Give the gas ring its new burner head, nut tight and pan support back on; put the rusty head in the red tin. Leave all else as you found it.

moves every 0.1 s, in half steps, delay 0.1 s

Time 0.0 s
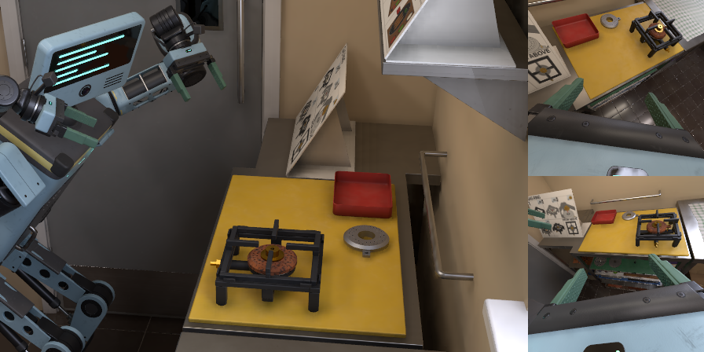C527 R408689668585550517521499402110e311695611 L464693746550570449428501431110e444706830

hold
R500496500 L500496500
R498484501e495484504 L497484500e501490494
R496470501e491468504 L496468501e500478493
R497458500e488456507 L497456500e498468494
R498450501e489450508 L500450500e496462491
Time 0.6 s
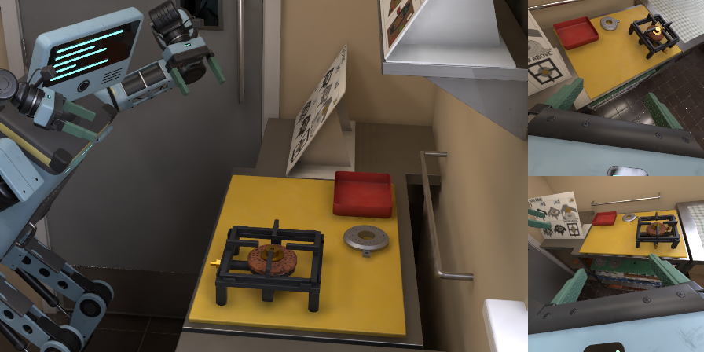C527 R407682669585550517521499402110e309689613 L463687746550570449427501431110e443701829

R500452500500500500500e490452510 L500452500e497462492
R500460500e492458506 L500460500499500498500e496466498
R500464500e492460503 L500464500e496468498
R500462500e494458505 L500462500e496464498
R500460500e492456506 L500460500e495462496
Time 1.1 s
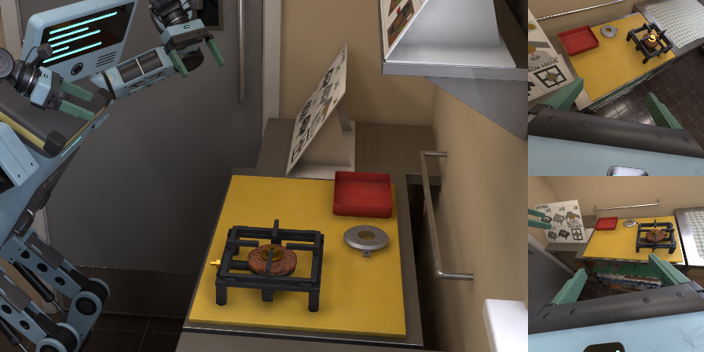C527 R407671669585550517521499402110e307677615 L463675746550570449427501431110e442691827

R500458500e492458506 L501460502e495462496
R500462500e494460505 L501464502e496464498
R502464499e494460505 L500464500e496464498
R502464499e492460503 L502464499e496464498
R500462500e494458505 L502462499e496464495
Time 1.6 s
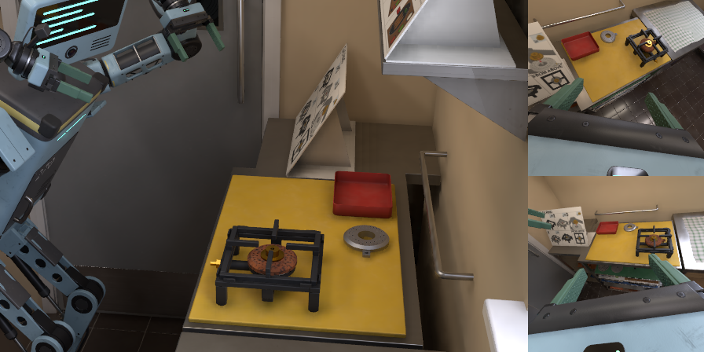C527 R407660668585550517521499402110e305665616 L463664746550570449427501431110e441682827

R501464502e494456505 L502464499e496464495
R503470500e492458503 L500472500501500502500e497468500
R504484499e493468500 L503486500e497480502
L503498500
hold
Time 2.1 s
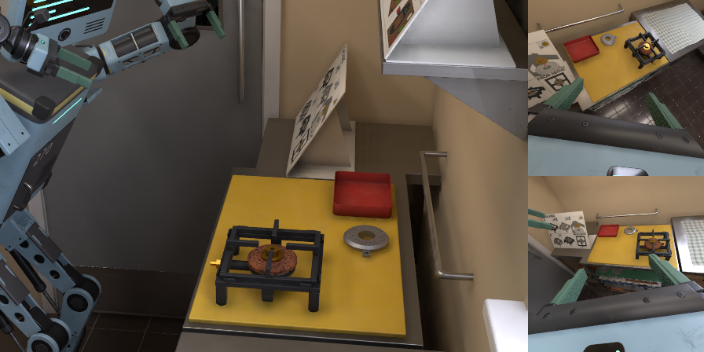C527 R408654668585550517520499402110e304656617 L464659746549570449427501431110e441675827

hold
hold
hold
R500500500 B501499500
B504496499
B509492497
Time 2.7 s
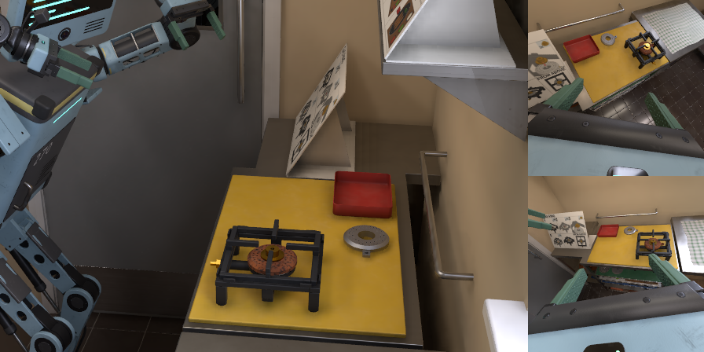C527 R408654668585550517520499402110e304657616 L464659746550570449428501431110e441676826

B514488495
B518483494
B523479493
B527475492
L502500496 B530472491
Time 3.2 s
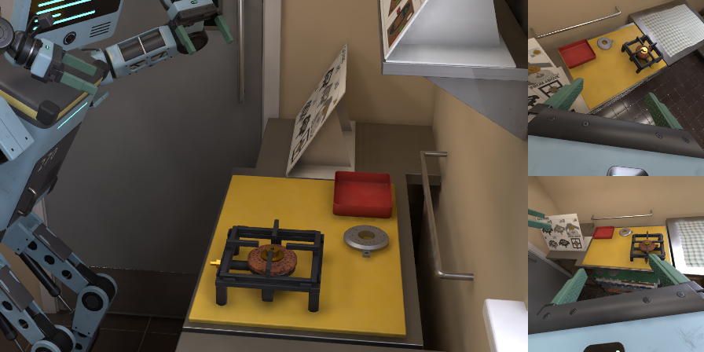C527 R413654656585550515518499402110e309657605 L471658732549570448426501433110e451676812

B533469489
B536467488
B538464488
B540463488
B541462487
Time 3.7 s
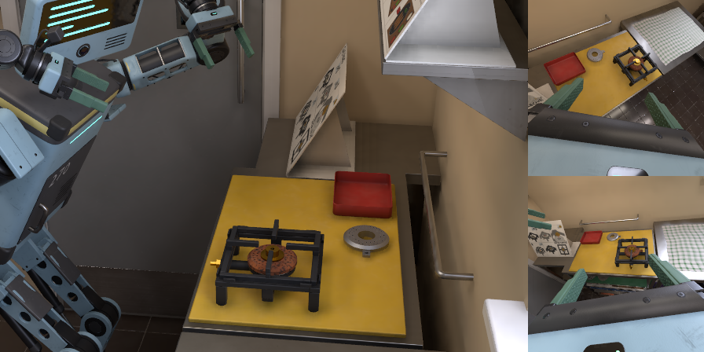C527 R424654631586550512514499401110e318657584 L485659705546570446423501436110e469675784

B541462487
B540462487
B540463487
B539464488
B537466489
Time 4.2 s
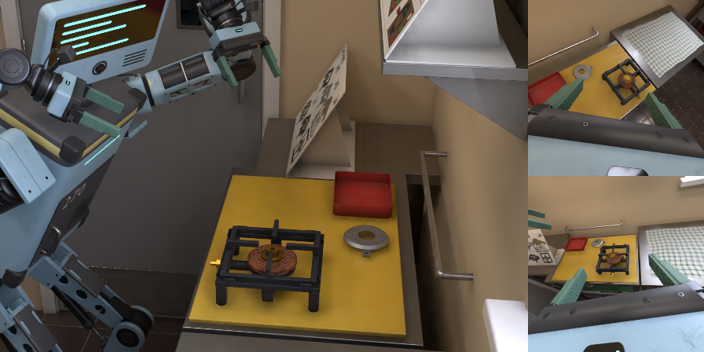C527 R435654602586550507509499400110e327657560 L500658672544570444420501440110e488675753

B534468489
B531471490
B528474491
B524478492
B520481494
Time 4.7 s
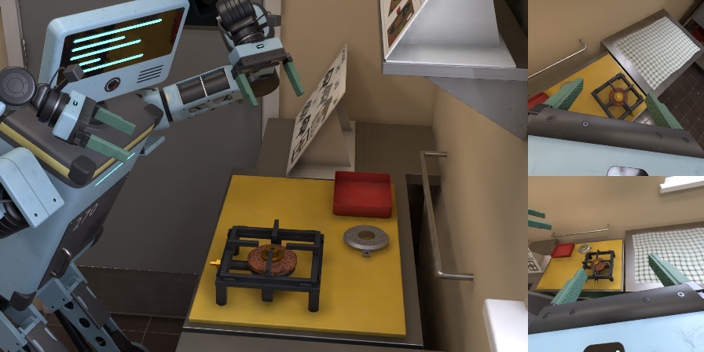C527 R443654578586550504506499400110e333657542 L510659646541570442418501443110e500675729

B516486495
B511490497
B506495498
hold
hold
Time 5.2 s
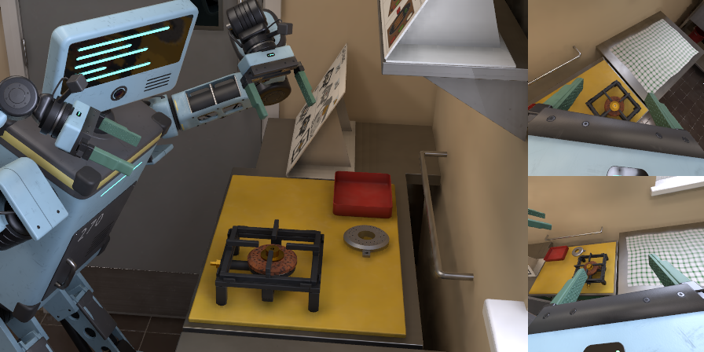C527 R446654570587550503504499400110e335657536 L514659637541570442417501444110e504675721

hold
hold
hold
E506503
E527513
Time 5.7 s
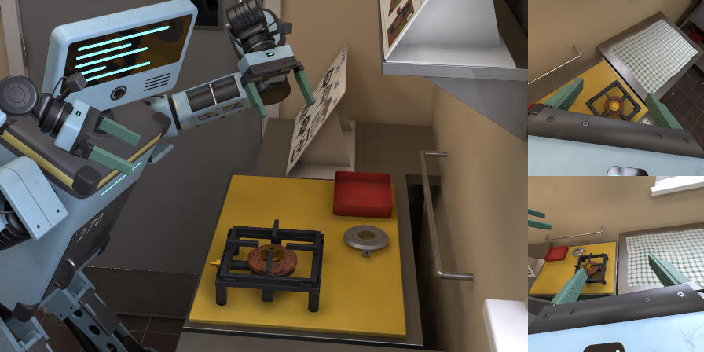C527 R446654570587550503504499400110e335657536 L514659637541570442417501444110e504675721

E559528
E593544
E619557
E632562
E629561
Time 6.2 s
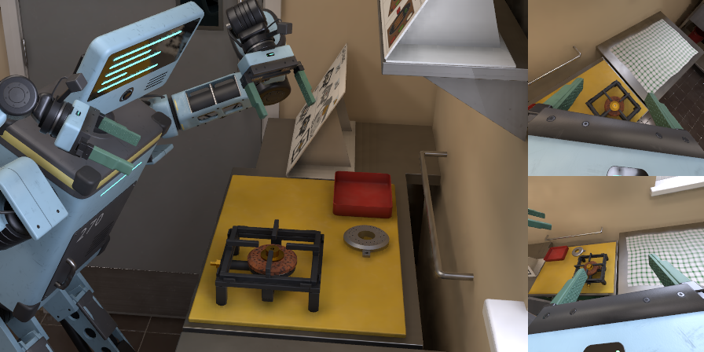C527 R446654570587550503504499400110e335657536 L514659637541570442417501444110e504675721

E610552
E578537
hold
hold
hold
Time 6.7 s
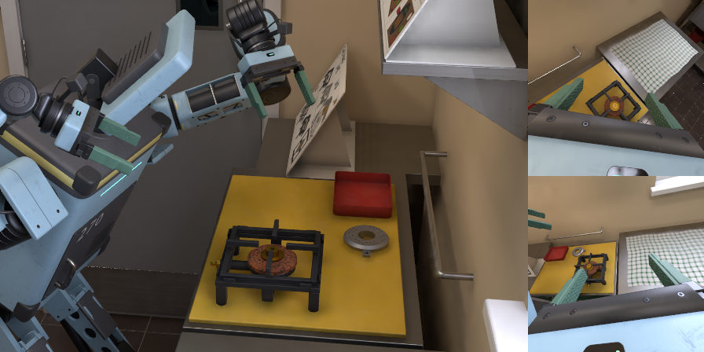C527 R446654570587550503504499400110e335657536 L514659637541570442417501444110e504675721

hold
hold
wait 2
L498518498498506500460
L496540498498514500460
L494564496496522500460
